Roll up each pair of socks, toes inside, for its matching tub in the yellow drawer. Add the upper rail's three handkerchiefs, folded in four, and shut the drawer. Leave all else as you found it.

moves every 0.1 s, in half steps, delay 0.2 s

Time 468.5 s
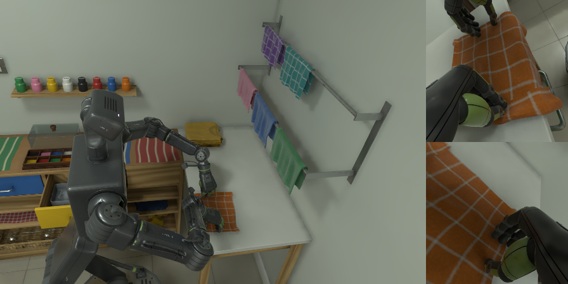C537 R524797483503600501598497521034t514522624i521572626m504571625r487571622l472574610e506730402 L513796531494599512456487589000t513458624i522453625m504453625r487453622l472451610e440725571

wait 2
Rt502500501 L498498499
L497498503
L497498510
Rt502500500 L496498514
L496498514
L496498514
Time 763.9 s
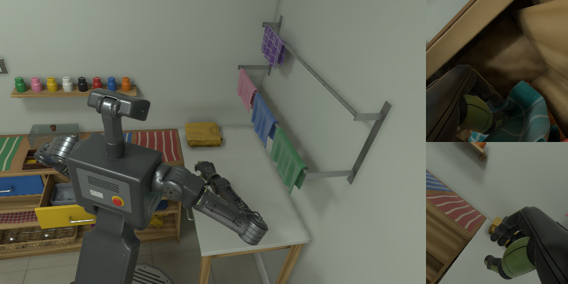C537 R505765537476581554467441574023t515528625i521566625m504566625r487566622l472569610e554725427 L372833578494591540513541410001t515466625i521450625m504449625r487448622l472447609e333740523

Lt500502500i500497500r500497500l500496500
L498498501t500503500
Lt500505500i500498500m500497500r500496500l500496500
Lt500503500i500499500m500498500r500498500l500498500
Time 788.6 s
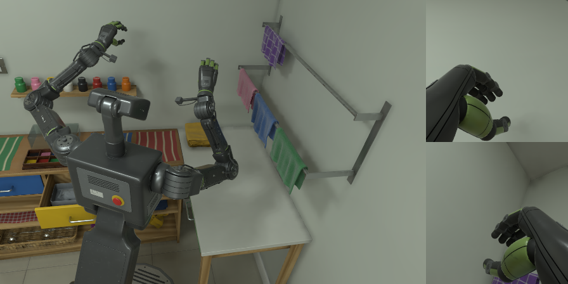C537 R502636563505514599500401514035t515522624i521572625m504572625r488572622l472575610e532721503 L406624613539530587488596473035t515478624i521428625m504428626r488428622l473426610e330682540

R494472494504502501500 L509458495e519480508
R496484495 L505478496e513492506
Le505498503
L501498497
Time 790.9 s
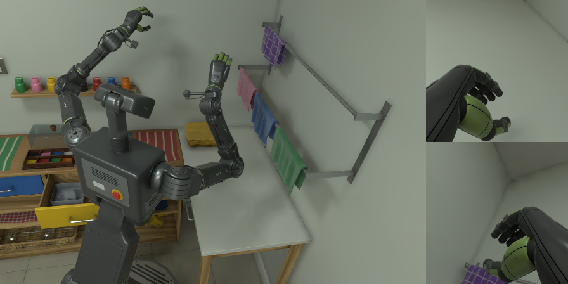C537 R519628558524509597502400509035t515522624i521572625m504572625r488572622l472575610e539716498 L438611623555526580485596478035t515478624i521428625m504428626r488428622l473425610e354675567

B528505422
B528505421
B528505422
B528504424
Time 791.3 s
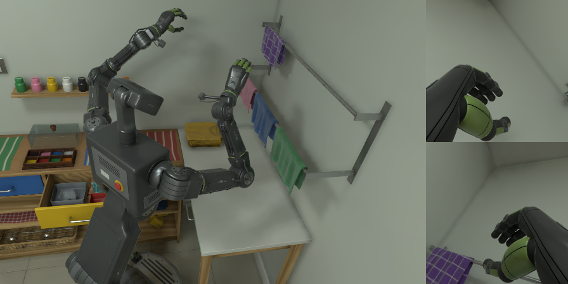C537 R542628546545509589504400508035t515522624i521572625m504572625r488572622l472575610e548716484 L477611628571526565481596482035t515478624i521428625m504428626r488428622l473425610e383675592

B527504426
B525504431
B522504437
B520504444
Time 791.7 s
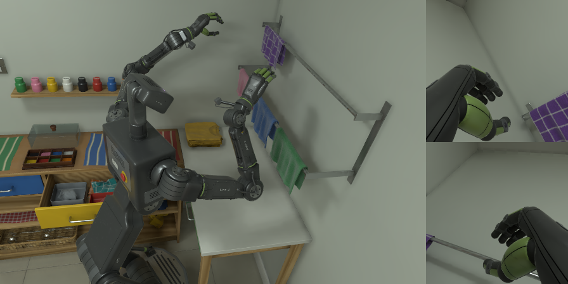C537 R563628529565509576506400507035t515522624i521572625m504572625r488572622l472575610e555716467 L519611624584526547477596487035t515478624i521428625m504428626r488428622l473425610e419675611

B517504452
B514503462
B510502472
B506502483
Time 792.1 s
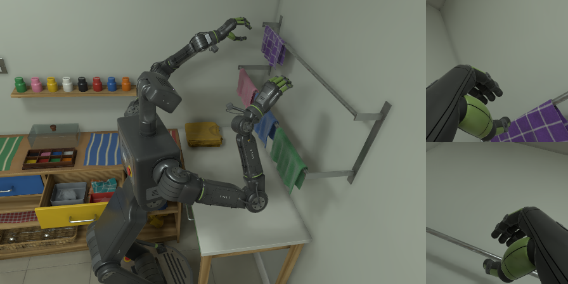C537 R575628514577509563507400506035t515522624i521572625m504572625r488572622l472575610e556715454 L549611615591526532475596491035t515478624i521428625m504428626r488428622l473425610e448675619

hold
hold
hold
hold
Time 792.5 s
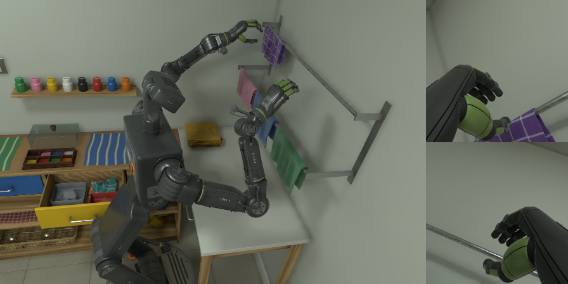C537 R579628508580509559508400505035t515522624i521572625m504572625r488572622l472575610e557715450 L559611611593526526475596493035t515478624i521428625m504428626r488428622l473425610e457675621

hold
hold
hold
hold
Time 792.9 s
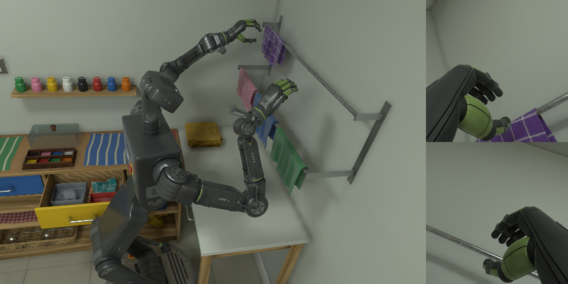C537 R578628509580509559507400505035t515522624i521572625m504572625r488572622l472575610e556716450 L558611611593526527475597493035t515478624i521428625m504428626r488428622l473425610e457675621

hold
hold
E501497
E509481
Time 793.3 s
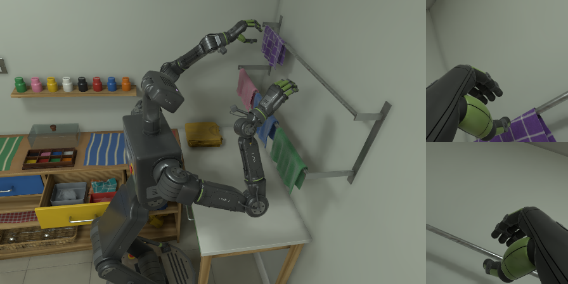C537 R579628509580509559508400506035t515522624i521572625m504572625r488572622l472575610e556716450 L558611611593526527475596493035t515478624i521428625m504428626r488428622l473425610e457675621

E524454
E538428
E543417
E537429
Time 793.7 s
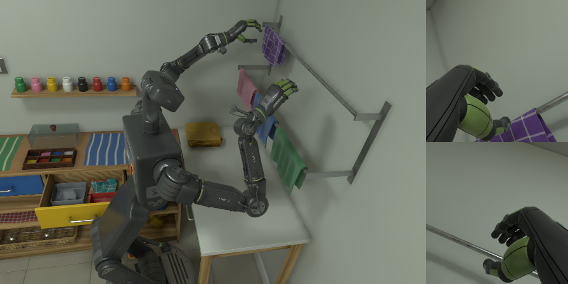C537 R579628509580509559507400505035t515522624i521572625m504572625r488572622l472575610e556716450 L558611611593526527475596493035t515478624i521428625m504428626r488428622l473425610e457675621

hold
hold
hold
hold
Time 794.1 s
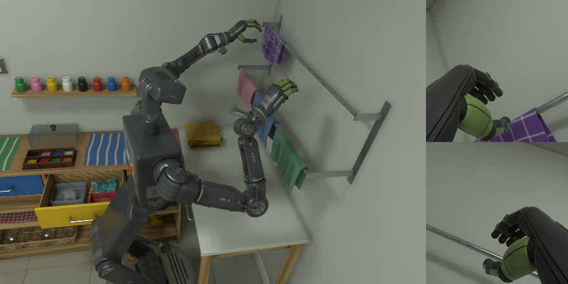C537 R579628509580509559507400506035t515522624i521572625m504572625r488572622l472575610e556716450 L558611611593526527475596493035t515478624i521428625m504428626r488428622l473425610e457675621

hold
hold
hold
L508502498501500498500
L519506501
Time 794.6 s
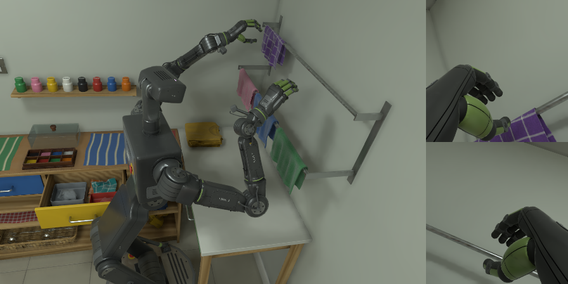C537 R579628509580509559508400506035t515522624i521572625m504572625r488572622l472575610e556716450 L558611611593526527475596493035t515478624i521428625m504428626r488428622l473425610e457675621

L531510504501502496500
L537512506502502494500
L540514509503502492500
L540514509503502492500
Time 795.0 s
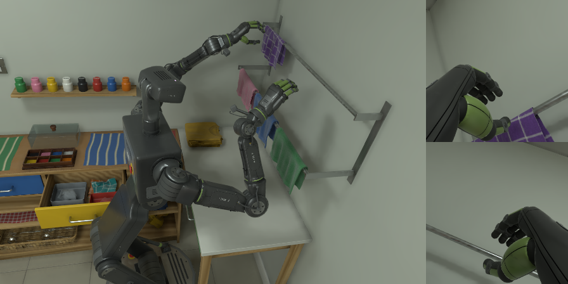C537 R579628509580509559507400505035t515522624i521572625m504572625r488572622l472575610e556716450 L563613612594524526477597493035t515478624i521428625m504428626r488428622l473425610e460676621

L541514507502502494500
L539512507500502493500
L537512506503502492500
L533512506502502494500
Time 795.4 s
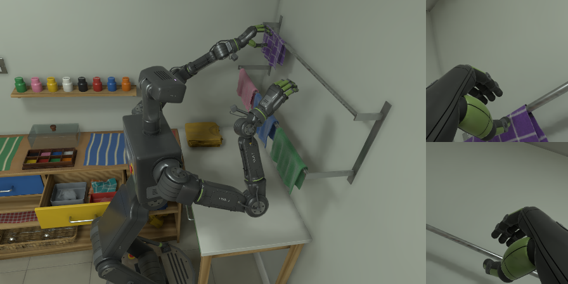C537 R579628509580509559508400506035t515522624i521572625m504572625r488572622l472575610e556716450 L573616615595519525482598495035t515478624i521428625m504428626r488428622l473425610e466680620

L525508503501502496500
L516504501
L506500499501500498500
hold
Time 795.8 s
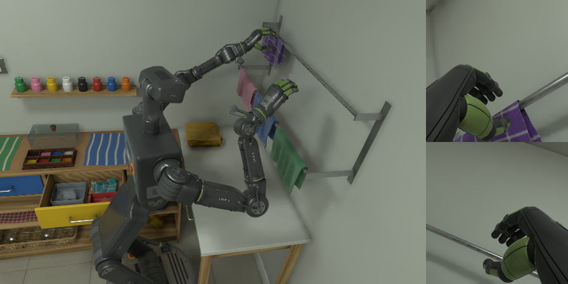C537 R579628509580509559508400506035t515522624i521572625m504572625r488572622l472575610e557716450 L580618616596515523486599496035t515478624i521428625m504428626r488428622l473425610e472684618

hold
hold
L499498497
L504500498
L507500500t500499500i500501500m500501499r500501500l500501500
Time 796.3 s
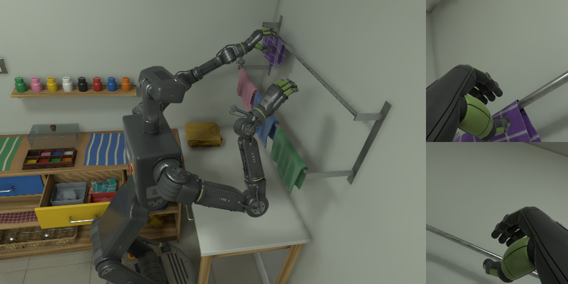C537 R579628508580509559507400505035t515522624i521572625m504572625r488572622l472575610e557715450 L580619616596514523486599497035t515478624i521428625m504428626r488428622l473425610e473684617

L510498500t501496500
L508498498t500499500m500501500l500500499
L507498500l500500499
L507500500t500502500
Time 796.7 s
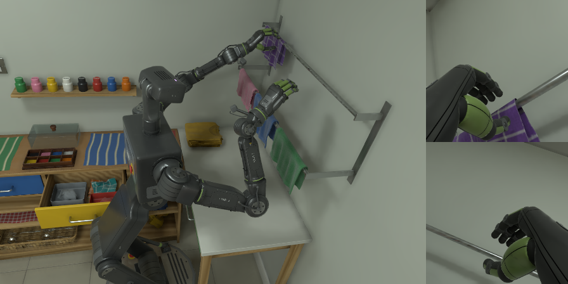C537 R579628509580509559508400506035t515522624i521572625m504572625r488572622l472575610e557716450 L582619617596514523486599497032t515476624i521429625m504429625r488428622l473426610e474684616

L508500498t500499500i500499500l500501500
L508500498t500500501i500500501
L508498498t500500501
L508498498t500501500i500501500e509498494
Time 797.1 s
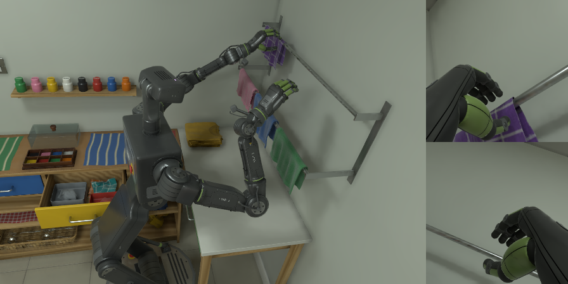C537 R579628508580509559508400505035t515522624i521572625m504572625r488572622l472575610e557716450 L585619618596514523486599497033t515477624i521429625m504429625r488428622l473427609e476684616

L507500500e509500494
L507500500t500499499m500501500r500501500e509500494
L508500498t500499500e512498494
L508498498e512496494
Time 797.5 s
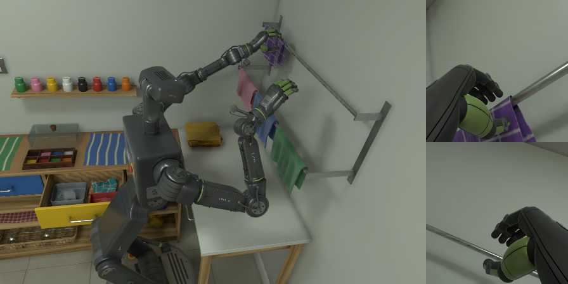C537 R579628508580509559508400505035t515522624i521572625m504572625r488572622l472575610e557716450 L587620618596514523486599497033t515477624i521430625m504429625r488429622l473427609e478684615

L510500500e513502492
L510498500501500498500e513498492
L507498500
hold
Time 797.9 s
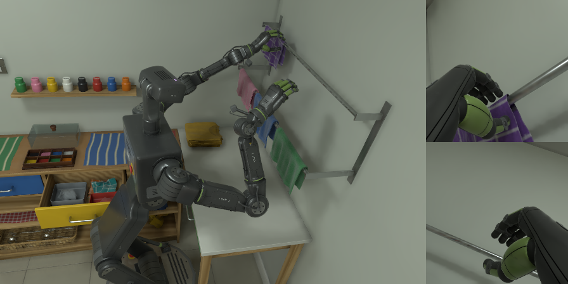C537 R579628508580509559507400505035t515522624i521572625m504572625r488572622l472575610e556715450 L590620618596514523486599497032t515476625i521430625m504430625r488429622l473427609e479684614

hold
L497498498
hold
hold
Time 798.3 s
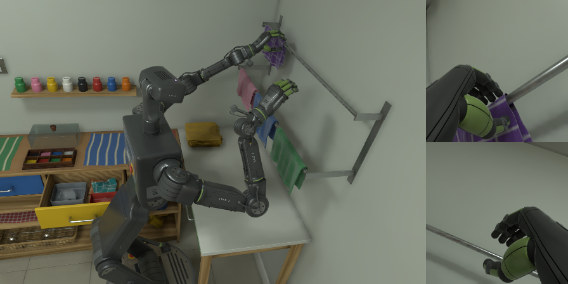C537 R579628508580509559508400505035t515522624i521572625m504572625r488572622l472575610e557715450 L590620619596514523487599497032t515476625i521430625m504430625r488429622l473427609e480684613

hold
hold
Lt500495500i500505500m500505500r500506500l500505500
hold
Lt500495500i500505500m500505500r500506500l500505500
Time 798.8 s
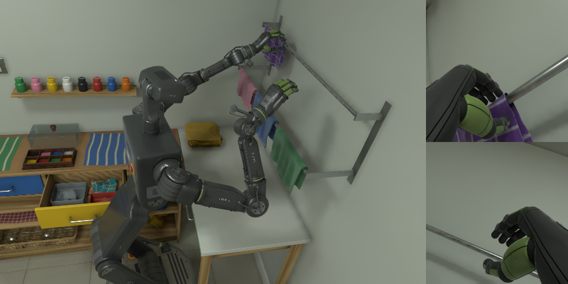C537 R579628508580509559508400505035t515522624i521572625m504572625r488572622l472575610e557715450 L590620619596514524487599497032t515476625i521430625m504430625r488429622l473427609e480684613

Lt500495500i500506500m500505500r500506500l500505500
L499498497t500495500i500506500m500506500r500506500
Lt500495500i500507500m500506500r500506499l500505500
Lt500495500i500508499m500507499r500507499l500504500
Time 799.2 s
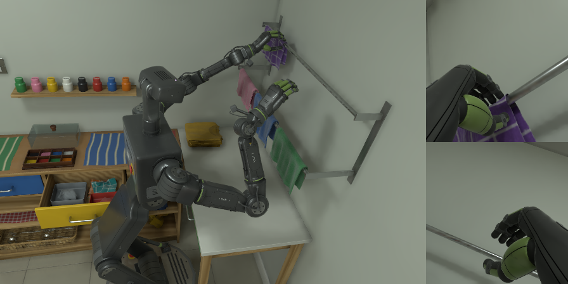C537 R579628508580509559507400505035t515522624i521572625m504572625r488572622l472575610e557715450 L590620619596513524487599497021t515470625i521434626m504434626r488436622l472433609e480684613

Lt500495500i500509499m500508499r500507499l500504500
Lt500494500i500505499m500508499r500507499l500504500
Lt500495499i499505499m501504499r500507499l500505500
Lt500490497i499508497m501506497r501503499l500507500
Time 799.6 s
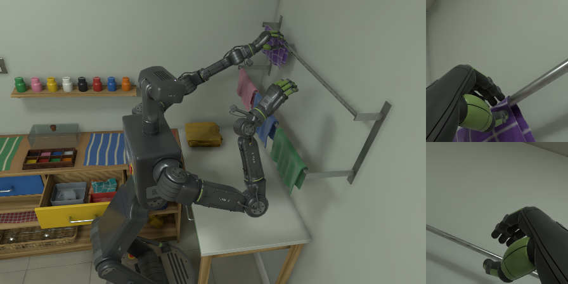C537 R579628508580509559507400505035t515522624i521572625m504572625r488572622l472575610e557716450 L590619618596513523487599497014t515467625i522438627m503438627r487441623l472439609e480683613

Li499509498r501503499l500506500
Li500508498m500505498r501504499
Lr500503499
hold
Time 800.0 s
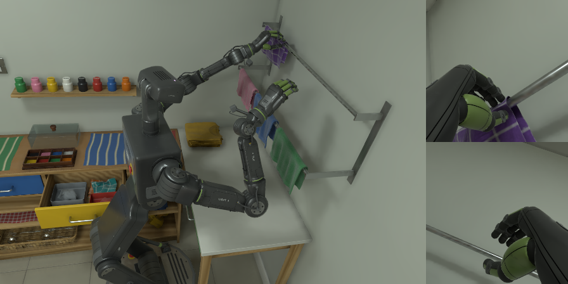C537 R578628508580509559507400505035t515522624i521572625m504572625r488572622l472575610e556716450 L589619618596513524487599498012t515467625i521440626m504440626r487443623l472446609e480683613

hold
hold
hold
hold
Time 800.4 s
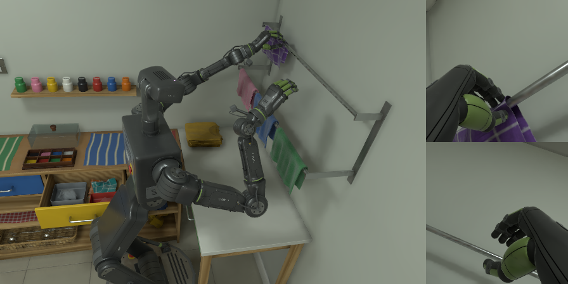C537 R578628508580509559507400505035t515522624i521572625m504572625r488572622l472575610e556716450 L589619618596513524487599498012t514467625i522440627m504441626r487444622l472448609e480683613

hold
hold
L501498498500500500500
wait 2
L501500498
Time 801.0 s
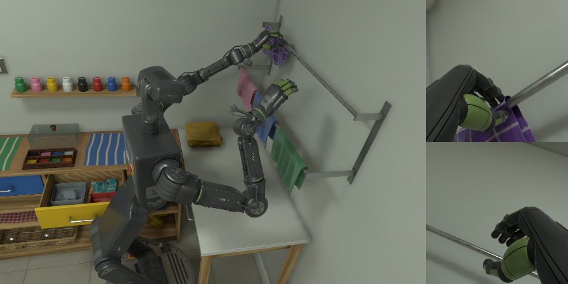C537 R579628508580509559507400505035t515522624i521572625m504572625r488572622l472575610e556716450 L589619618596513524488599498011t514467625i522440627m504441626r487444622l472448609e480683613

L498498496
hold
hold
hold
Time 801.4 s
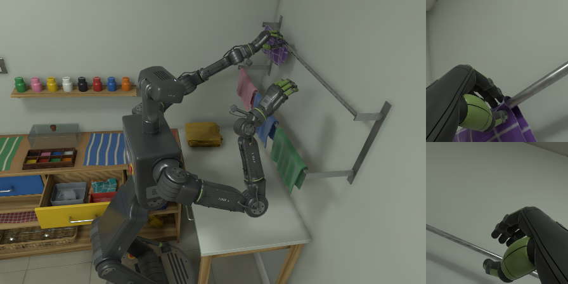C537 R579628508580509559508400505035t515522624i521572625m504572625r488572622l472575610e556716450 L589619618596513524488599497010t514467625i521441626m504442626r487446622l472448609e480683613

hold
hold
Lt501495499
Lt501500500i500499500m500497501r500496500l500495501
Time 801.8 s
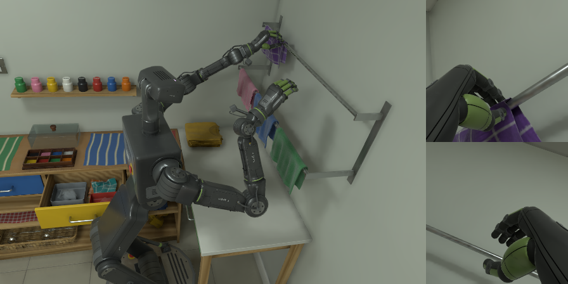C537 R578628509580509559507400505035t515522624i521572625m504572625r488572622l472575610e556716450 L588619618596513523488599497003t514462624i521444625m504444625r487446622l472448609e480683613

Lt501508500i500492500m500491500r500491500l499488501
Lt501513500i500487500m500487500r500490500l500485500
Lt500513500i500487500m500489500r500490500l501486500
Lt500508500i500493500r500492500l501492500
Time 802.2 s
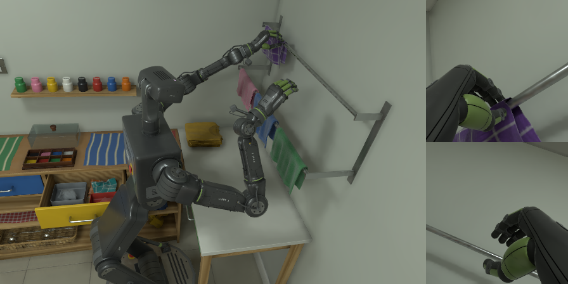C537 R579628509580509559507400505035t515522624i521572625m504572625r488572622l472575610e556716450 L589619618596513524487599497008t515464624i521442625m504441625r487442622l472442610e480683613

Lt500503500l501495500
L492494497r500497500
hold
hold
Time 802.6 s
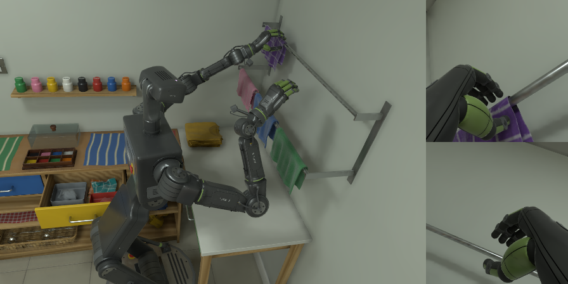C537 R579628508580509559508400505035t515522624i521572625m504572625r488572622l472575610e557715450 L590619618596513523487599497031t515476624i521430625m504430625r487431622l472429610e480683613

hold
hold
hold
hold
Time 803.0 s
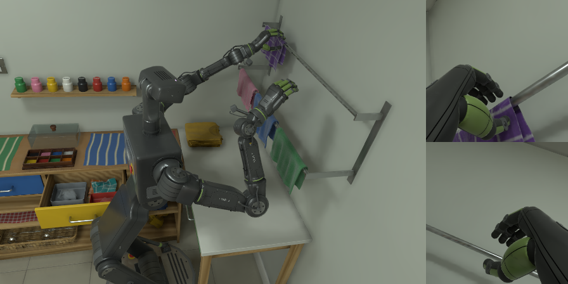C537 R579628508580509559507400505035t515522624i521572625m504572625r488572622l472575610e557715450 L589619618596513524487599497032t515477624i521430625m504430625r487430622l473428610e480683613

hold
L499498497
L507504500
L513510502499500502500
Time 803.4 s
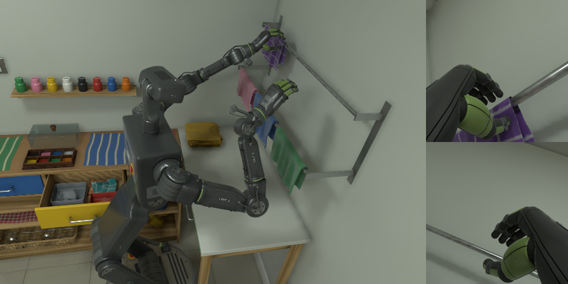C537 R579628508580509559508400505035t515522624i521572625m504572625r488572622l472575610e557715450 L589619618596513524487599497032t515477624i521430625m504430625r487430622l473428610e480683613

L515510503
L512504501499500502500
L509500501
L507498500
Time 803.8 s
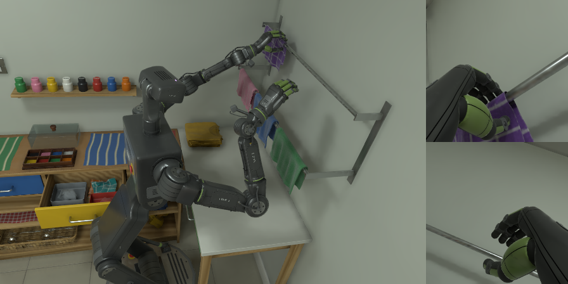C537 R579628508580509559508400505035t515522624i521572625m504572625r488572622l472575610e557715450 L592621619596514523487599497032t515477624i521430625m504430625r487430622l473428610e481684612

L508500498
hold
L499498497499500502500
hold
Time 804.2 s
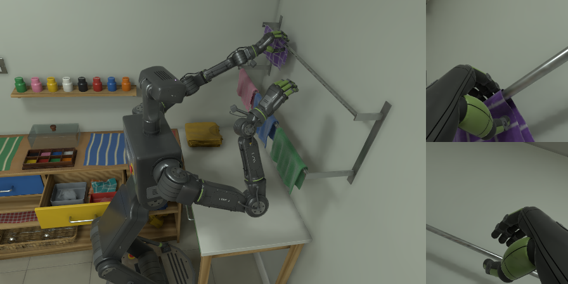C537 R579628508580509559508400505035t515522624i521572625m504572625r488572622l472575610e557715450 L595621620596514523486599497032t515477624i521430625m504430625r487430622l473428610e483683611

hold
L497498498
Lt500498500i500503500m500503500r500502500l500501500
Lt500495500i500505500m500505500r500505500l500504500
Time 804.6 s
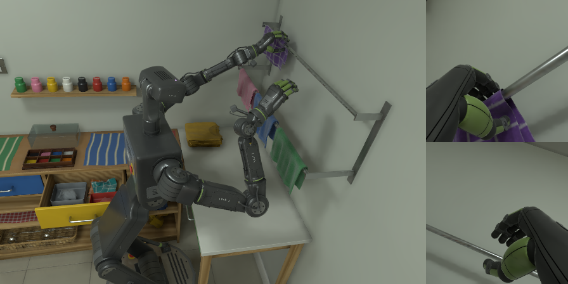C537 R579628508580509559507400505035t515522624i521572625m504572625r488572622l472575610e557715450 L595621620596515523485599496032t515477624i521430625m504430625r487430622l473428610e483683611

Li500505500m500505500r500505500
Lt500496500i500506500m500505500r500505500l500505500
Lt500496500i500506500m500505500r500505500l500505500
Lt500496500i500506500m500505500r500505500l500506500
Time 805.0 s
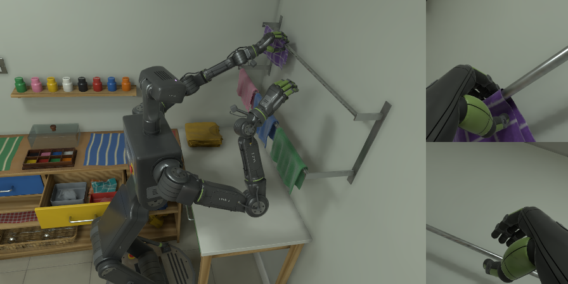C537 R579628508580509559508400505035t515522624i521572625m504572625r488572622l472575610e557715450 L595621620596515523485599496022t515472624i521435626m504435625r487434622l473431610e483683611

Lt500496500i500506500m500505500r500506500l500506499
Lt500496500i500507499m500505500r500506499l500507499
Lt500496500i500508499m500506500r500507499l501507499
Lt500496500i499504499m500506499r501508499l501501500
